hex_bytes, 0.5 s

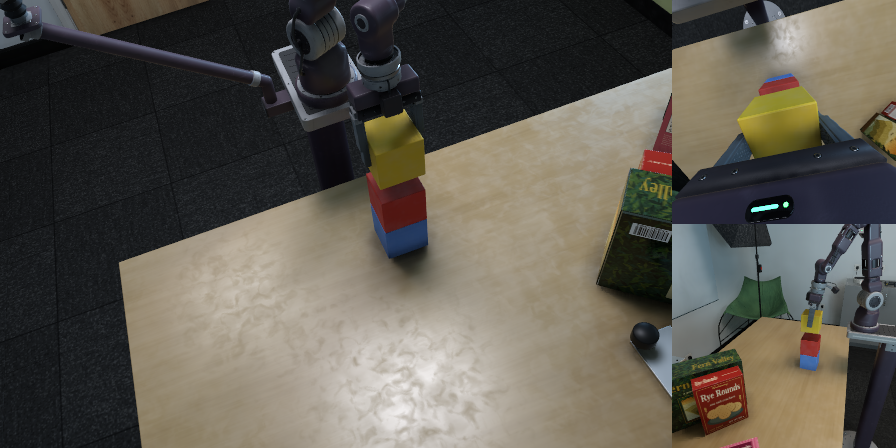R -14 777 784, 3 99 -11, 95 0 32, 87. Camera 1041, -11 77 62, 99 15 0

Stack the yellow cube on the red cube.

82680287A7F88078034B4
